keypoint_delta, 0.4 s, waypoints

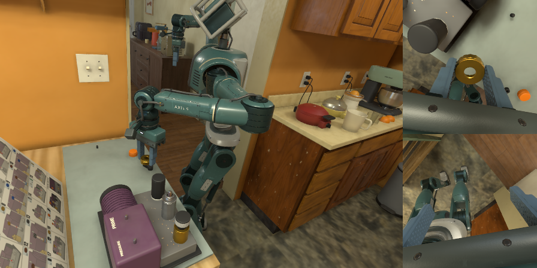R -114 258 1309, 0 100 0, -2 0 100, 110. L -123 438 603, 0 100 1, -84 0 54, 39. Base. Camera 604, 6 47 88, 99 -13 0

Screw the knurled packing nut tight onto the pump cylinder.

R500500500 L569481402506499487496499511 B500500500
